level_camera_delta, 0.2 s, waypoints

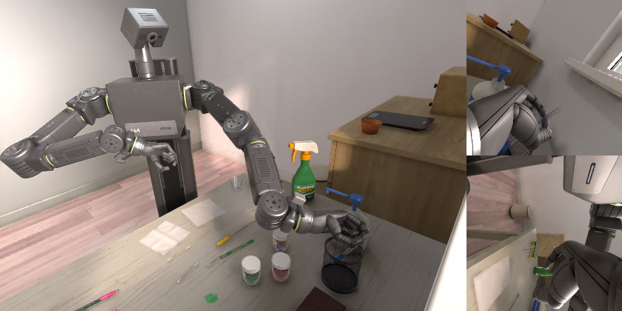R -224 381 756, 63 69 -35, 56 -9 82, 8, tips 14 25 90, 15 54 92, 6 37 62, -8 34 56, -18 33 50. L 253 393 401, 62 27 -74, -77 0 -64, 0, tips 14 -31 90, 16 -45 92, 5 -37 53, -8 -36 47, -19 -35 42. Camera 537, -2 42 91, 100 5 0

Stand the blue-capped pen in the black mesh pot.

R500500500500500500501t500500500i500500500m500500500l500500500 L498515502500500500501t501490495i503512491m500500500r500500500l500500500
